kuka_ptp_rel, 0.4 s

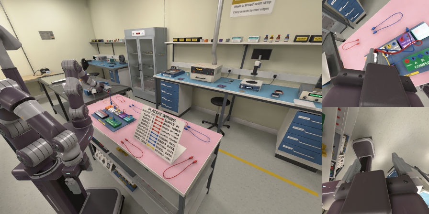R joints 19 -7 20 123 0 45 -19, 309 -273 217, 0 0 -100, 0 -100 0, 94. L joints 100 13 1 120 -111 -36 28, 106 627 277, 46 52 -72, 19 -85 -49, 12. Torso joints 740. Base. Camera 676 -645 773, -2 88 -47, 100 1 -3

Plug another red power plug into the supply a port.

L: PTP_REL {A1 -8.80, A2 -4.54, A3 -0.08, A4 -0.34, A5 2.32, A6 -0.32, A7 -14.68}
L: GRIP(0.3)
